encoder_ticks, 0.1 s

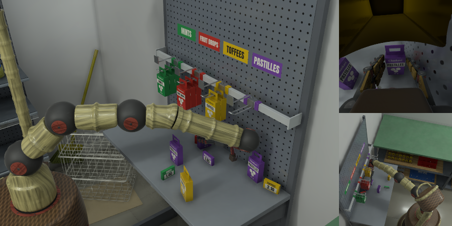R joints -4 47 33 33 56 102 -123, 696 272 77, -45 79 -42, 87 50 0, 65. Torso joints 16. Base. Camera 604 -994 924, -4 86 -51, 100 3 -4
2004,2578,2425,2424,2690,3206,652,65,16,0,0,2048

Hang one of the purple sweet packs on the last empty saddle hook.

1998,2569,2434,2433,2691,3196,648,65,16,0,0,2048
